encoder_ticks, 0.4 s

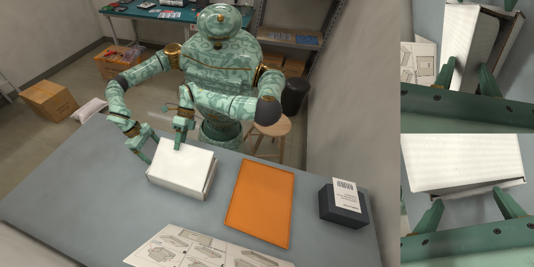R joints 94 36 -72 90 129 -95 -14, 570 -95 883, -5 48 -88, 100 9 0, 87. L joints 119 12 -97 115 101 -113 56, 523 4 929, 62 5 -78, -78 -7 -62, 40. Torso joints 186. Base. Camera 896 297 1534, -58 -30 -75, -44 90 -3
3120,2455,1225,3076,3513,965,1884,87,3407,2186,945,3355,3193,762,2681,40,186,0,0,2048

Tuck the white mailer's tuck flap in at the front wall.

3117,2454,1220,3079,3502,967,1885,88,3368,2197,983,3301,3297,791,2595,58,185,0,0,2048
